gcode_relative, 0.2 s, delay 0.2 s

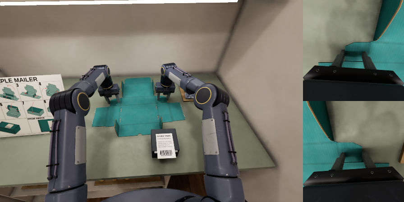R 677 -122 875, 5 8 -100, 2 -100 -8, 51. L 672 194 875, 0 -8 -100, 2 -100 8, 51. Base. Head -4 46. Camera 55 -5 1505, 69 -5 -72, -7 -100 0

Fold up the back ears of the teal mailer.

T1 G91 G1 X-0.2 Y5.7 Z21.3 A6.1 B0.4 C-0.1 S50.0
T2 G91 G1 X-0.5 Y-5.1 Z20.7 A-6.5 B-0.4 C-0.4 S50.0
